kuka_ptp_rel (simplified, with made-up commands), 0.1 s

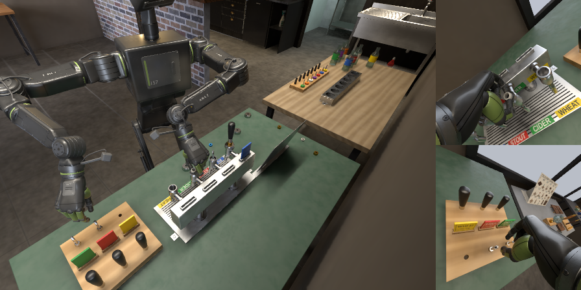R joints 107 76 -122 106 -127 57 -108, 492 -441 940, 0 1 -100, 89 -46 0, 9, tips 15 30 125, 15 64 126, 7 44 74, -10 40 66, -21 39 60. L joints 94 1 -105 86 55 -80 102, 524 -77 956, 4 -1 -100, -99 -15 -4, 6, tips 18 -32 106, 18 -61 108, 6 -45 63, -10 -42 56, -22 -42 51. Torso joints 441. Base. Camera 1001 -297 1590, -60 40 -69, 53 85 3

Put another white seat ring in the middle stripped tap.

R: PTP_REL {A1 -1.24, A2 -0.31, A3 -0.27, A4 -0.23, A5 -1.15, A6 -0.99, A7 1.19}
R: GRIP(8.6)
L: GRIP(0.0)
L: SET_thumb({thumb_x -0.1, thumb_y 3.0, thumb_z 1.4})
L: SET_index({index_x -0.3, index_y -3.1, index_z 0.7})
L: SET_ring({ring_x -0.2, ring_y -1.1, ring_z -0.4})
